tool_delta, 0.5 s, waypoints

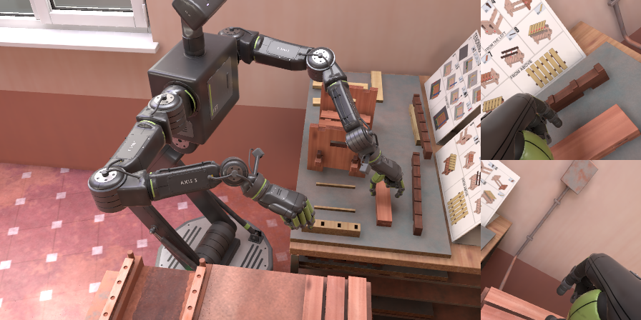R 110 932 831, 32 94 -11, 88 -34 -32, 17, tips 15 25 125, 15 69 126, 7 44 75, -10 40 66, -22 39 59. L 411 1120 1120, -1 100 0, -99 -1 17, 38, tips 16 -11 124, 15 -83 125, 6 -44 74, -10 -41 66, -21 -40 59. Base. Camera 1972, -3 65 76, 100 4 0

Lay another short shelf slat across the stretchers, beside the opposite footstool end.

R500500500500500500501t500500500i499500500m500500500r500500500l500500500 L502503526500499500499t500500500i500500500m500500500r500500500l501500499 B500500500
